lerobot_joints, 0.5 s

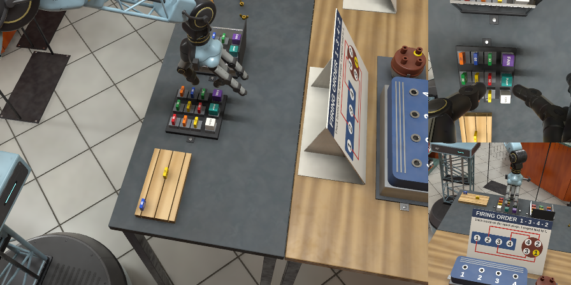R joints -61 49 -10 82 8 49 47, 522 641 151, 3 1 -100, 100 3 3, 42, tips 0 -34 175, 30 110 168, 0 32 178, -30 116 164. Torso joints 552. Camera 795 -154 1177, -17 49 -85, 97 24 -5
{"j1.pos": -61.0, "j2.pos": 48.8, "j3.pos": -10.0, "j4.pos": 81.6, "j5.pos": 8.3, "j6.pos": 48.9, "j7.pos": 47.2, "grip.pos": 28, "thumb_x.pos": 0.0, "thumb_y.pos": -33.6, "thumb_z.pos": 175.2, "index_x.pos": 30.3, "index_y.pos": 110.2, "index_z.pos": 167.8, "middle_x.pos": 0.0, "middle_y.pos": 31.7, "middle_z.pos": 177.7, "ring_x.pos": -30.3, "ring_y.pos": 116.0, "ring_z.pos": 164.5, "t1.pos": 552.2}

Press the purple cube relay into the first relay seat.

{"j1.pos": -62.4, "j2.pos": 40.1, "j3.pos": -10.9, "j4.pos": 93.6, "j5.pos": 7.9, "j6.pos": 46.2, "j7.pos": 46.7, "grip.pos": 39, "thumb_x.pos": 0.0, "thumb_y.pos": -42.9, "thumb_z.pos": 175.2, "index_x.pos": 30.3, "index_y.pos": 124.4, "index_z.pos": 156.9, "middle_x.pos": 0.0, "middle_y.pos": 40.0, "middle_z.pos": 177.8, "ring_x.pos": -30.3, "ring_y.pos": 124.2, "ring_z.pos": 156.9, "t1.pos": 552.4}
